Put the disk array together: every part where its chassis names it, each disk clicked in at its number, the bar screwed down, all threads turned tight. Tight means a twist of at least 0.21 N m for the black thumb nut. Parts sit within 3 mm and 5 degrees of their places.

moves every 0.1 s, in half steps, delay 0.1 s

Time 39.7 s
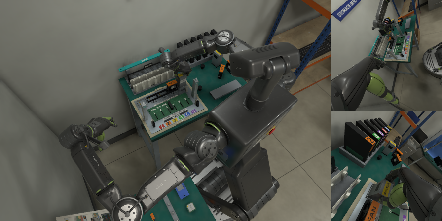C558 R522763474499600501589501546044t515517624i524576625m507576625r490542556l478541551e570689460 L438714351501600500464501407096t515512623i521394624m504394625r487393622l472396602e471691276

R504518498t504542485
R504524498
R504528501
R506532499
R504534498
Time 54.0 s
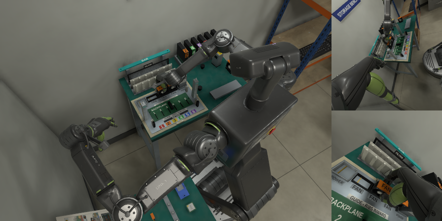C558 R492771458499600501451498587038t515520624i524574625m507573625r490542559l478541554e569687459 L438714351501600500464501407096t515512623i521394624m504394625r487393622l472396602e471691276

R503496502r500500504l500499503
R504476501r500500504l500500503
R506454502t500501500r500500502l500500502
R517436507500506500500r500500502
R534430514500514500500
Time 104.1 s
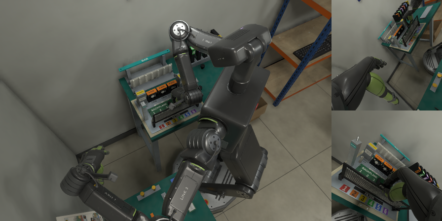C558 R512757418498600507452493587000t515541623i523553625m506553625r490543555l478542551e515678457 L438714318500600501501501400096t515512623i521394624m504394625r487393622l472396602e497691261

R504532501e499556504
R504524501e499538504
R503512502e502522504
hold
R503498499
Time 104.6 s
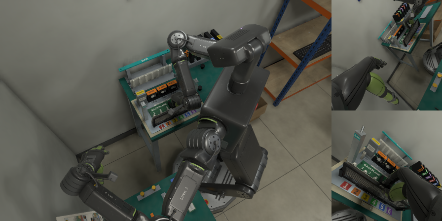C558 R512764418498600508452492587000t515541623i523553625m506553625r490543555l478542551e515687458 L438714318500600501501501400096t515512623i521394624m504394625r487393622l472396602e497691261

hold
hold
hold
Rt501524489i498487494m499487493
Rt500501500i500499500m500499500
Rt500498500i499502500m501502500
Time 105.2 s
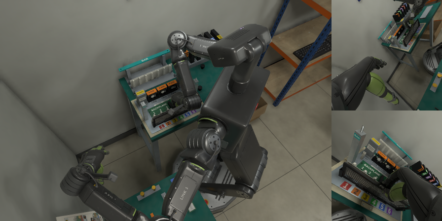C558 R512764418498600508452492587000t515540624i524553625m505553625r490543555l478542551e515687458 L438714318501600501501501400096t515512623i521394624m504394625r487393622l472396602e497691261

Rt500497500i500504500m501504500
Rt500493500i500508500m500509500r500499502l500499501
Rt500492500i500508500m500508500r500498506l501498505
Rt500495500i500505500r500499504l500499503
Rm500501500r500499503l501498505
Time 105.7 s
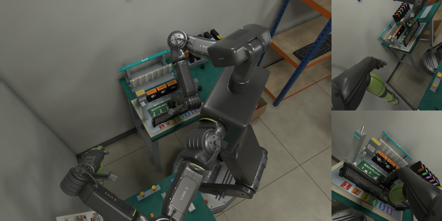C558 R512764418498600508452492587017t515531624i523563625m506563625r490541560l478540554e515687458 L438714318501600501501501400096t515512623i521394624m504394625r487393622l472396602e497691261

R503488502t500500501r500499505l501499504e502500501
R502468501e503492509
R498454506t500495500i500504500m500505500r500501503e507472512
R493450517r500500502l500500501e509442511
R484458538e521432533
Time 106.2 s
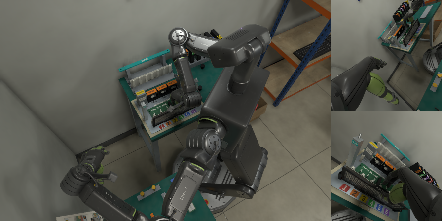C558 R511756420498600508452492587023t515528624i523566625m506566625r490540565l479539559e517681461 L438714318501600501501501400096t515512623i521394624m504394625r487393622l472396602e497691261

R470468562r500500501
R460486584497500501500
R453498598496502499500
R449504603
R448510602497500501500e566502566
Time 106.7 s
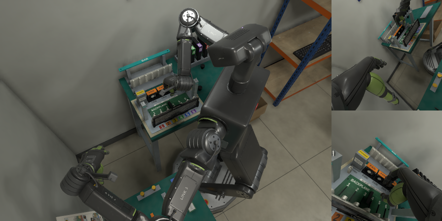C558 R501752439499600505453495588026t515526624i523567625m506568625r490540566l478539559e528671477 L438714318500600501501501400096t515512623i521394624m504394625r487393622l472396602e497690261

R449514601497500501500e563512560
R449518601e553512546
R449522601499502502500e542510534
R449522601497502501500e534512525
R451522597e525514520
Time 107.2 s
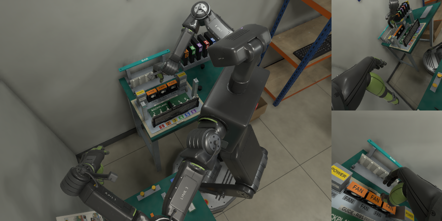C558 R486757468499600503453497588026t515526624i523567625m506568625r490540566l478539559e545673492 L438714318500600501501501400096t515512623i521394624m504394625r487393622l472396602e497691261

R456524591497500501500e517518514
R464520575e509516508
R474514553e499514502
R484508530e500506500
hold
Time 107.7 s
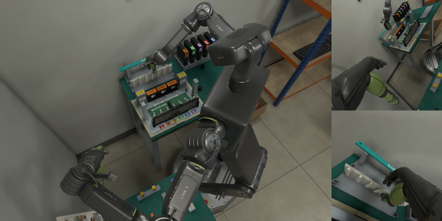C558 R476762486500600501453499588026t515526624i523567625m506568625r490540566l478539559e548677494 L438714318500600501501501400096t515512623i521394624m504394625r487393622l472396602e497691261

R501498503499502502500
hold
hold
R503500499
hold
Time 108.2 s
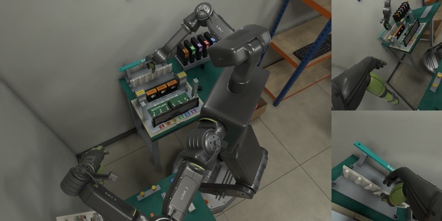C558 R476762486499600501454499589026t515526624i523567625m506568625r490540566l478539559e548677494 L438714318500600501501501400096t515512623i521394624m504394625r487393622l472396602e497691261

R502500497
hold
hold
hold
R503518502
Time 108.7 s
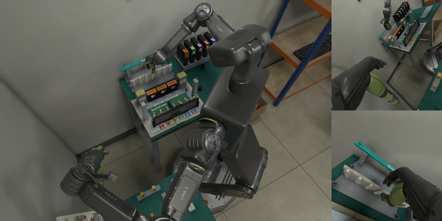C558 R476763486499600501454499589026t515526624i523567625m506568625r490540566l478539559e548677494 L438714318501600501501501400096t515512623i521394624m504394625r487393622l472396602e497691261

R503536502500498500500t500504500i500496500m500495500
R502544501
R503540499i500496500m500495500
R503524499500500500500t500503500i500496500m500495499
Rt500503500i500496500m500495499
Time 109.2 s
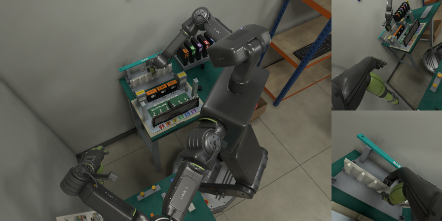C558 R476772486499600501453499588017t515530624i523562625m506562625r490540566l478539559e546682493 L438714318501600501501501400096t515512623i521394624m504394625r487393622l472396602e497691261

Ri500496500m500495500
Rt500503500i500495500m500501500
Rt500503501i500501500
Rt500503501i500501500
Rt500504500
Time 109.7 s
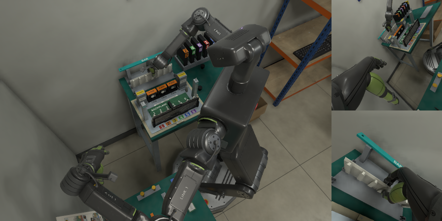C558 R476772486499600501453499588011t515534625i524560626m506561625r490540566l478539559e545683493 L438714318500600501501501400096t515512623i521394624m504394625r487393622l472396602e497691261

Rt500506499
Rt500503499i500498499
Rt501508498i499494498m500497499r500500499
R502498504t502513495i499491497m500493497r500500497l501500497
Rt502517494i498490497m500492497
Rr500500497
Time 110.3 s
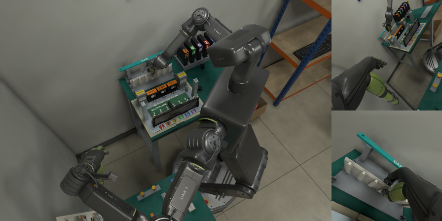C558 R476772486499600501453499588007t515538624i524560625m506560625r490540564l479539557e545683493 L438714318501600501501501400096t515512623i521394624m504394625r487393622l472396602e497691261

Rr500500497l501501498
Rl501501498
Rr500500497l500500498
R503486502l500500498
R503468502r500501497l500500498
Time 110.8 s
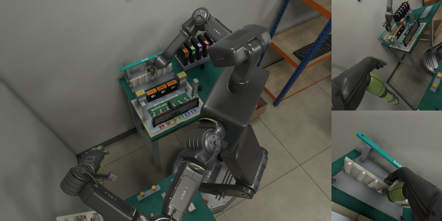C558 R476772486499600501453499588007t515538624i523560626m506560625r490540560l479540554e546682494 L438714318501600501501501400096t515512623i521394624m504394625r487393622l472396602e497691261

R504448498
R507434490r500501498l500501498
R515422474501500498500
R527412453
R539410432501500498500r500501499l500501499e506442492
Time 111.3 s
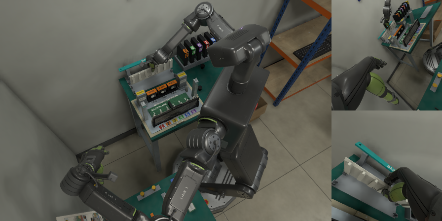C558 R478756483500600501453499588007t515538624i523560626m506560625r490541557l478541551e550672494 L438714318501600501501501400096t515512623i521394624m504394625r487393622l472396602e497691261

R547418416502500497500e496444485
R552432405e486452478
R556450400502500497500r499502499e474462470
R556472403
R549502413502500497500
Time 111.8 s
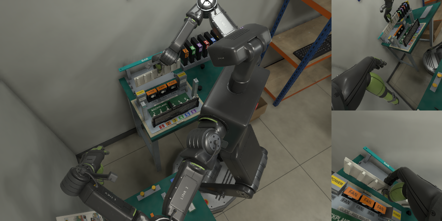C558 R489739461501600503453498588007t515538624i523560626m506560625r490542556l478542551e547661490 L438714318501600501501501400096t515512623i521394624m504394625r487393622l472396602e497691261

R540534430
R528564451
R518572473
R510562490
R506540499
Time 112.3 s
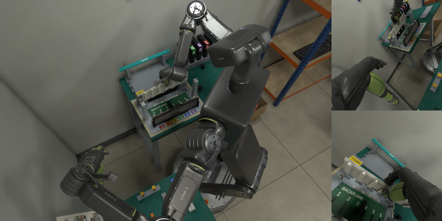C558 R498750445503600504453497588007t515538624i523560626m506560625r489543556l478542551e535667483 L438714318501600501501501400096t515512623i521394624m504394625r487393622l472396602e497691261

R503518499
R503502499
hold
hold
R504498498
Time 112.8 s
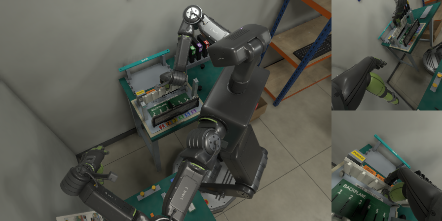C558 R498755445503600504453498588007t515538624i523560626m506560625r489543556l478542551e533671482 L438714318500600501501501400096t515512623i521394624m504394625r487393622l472396602e497691261

R503500495500502500500
R503502495
hold
hold
hold
